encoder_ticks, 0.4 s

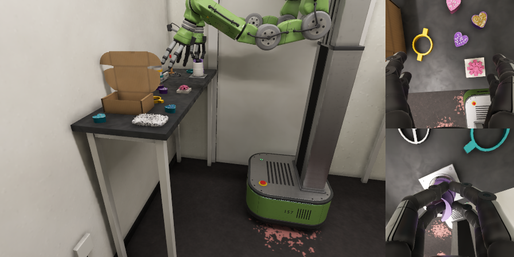R joints -2 6 76 25 135 130 -111, 589 -166 903, 6 4 -100, -39 -92 -6, 0, tips 18 -7 146, 18 6 146, -18 10 147, -18 -12 147. L joints 6 -12 77 56 140 119 -145, 599 251 950, 42 5 -91, -14 -98 -11, 126, tips 18 74 147, 18 -74 147, -18 -74 147, -18 74 147. Torso joints 666. Base. Camera 274 1233 1115, 22 -87 -43, -97 -24 -3
2020,2120,2917,2328,3583,3532,782,0,18,-7,146,18,6,146,-18,10,147,-18,-12,147,2114,1914,2927,2685,3635,3400,394,126,18,74,147,18,-74,147,-18,-74,147,-18,74,147,666,0,0,2048

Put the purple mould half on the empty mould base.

2014,2072,2918,2380,3594,3485,818,0,18,-5,145,18,2,145,-18,3,145,-18,-6,145,2114,1915,2927,2684,3636,3399,394,126,18,74,147,18,-74,147,-18,-74,147,-18,74,147,666,0,0,2048
